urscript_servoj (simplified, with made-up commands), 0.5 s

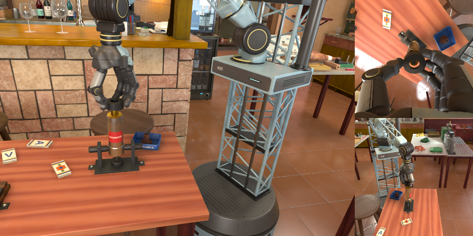R joints 27 44 46 96 -37 57 -161, 756 53 255, 0 0 -100, -97 -23 0, 53, tips 0 -38 175, 30 26 177, 0 38 179, -30 25 177. Torso joints 554. Camera 1057 771 570, -55 -71 -43, -80 59 6
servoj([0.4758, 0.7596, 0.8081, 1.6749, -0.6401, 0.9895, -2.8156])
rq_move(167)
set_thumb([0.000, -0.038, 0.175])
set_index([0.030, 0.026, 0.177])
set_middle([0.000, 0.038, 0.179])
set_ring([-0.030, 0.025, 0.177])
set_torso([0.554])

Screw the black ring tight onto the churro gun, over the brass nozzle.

servoj([0.4677, 0.7731, 0.7977, 1.6769, -0.6508, 0.9746, -2.8082])
rq_move(191)
set_thumb([0.000, -0.026, 0.173])
set_index([0.030, 0.023, 0.176])
set_middle([0.000, 0.022, 0.175])
set_ring([-0.030, 0.023, 0.176])
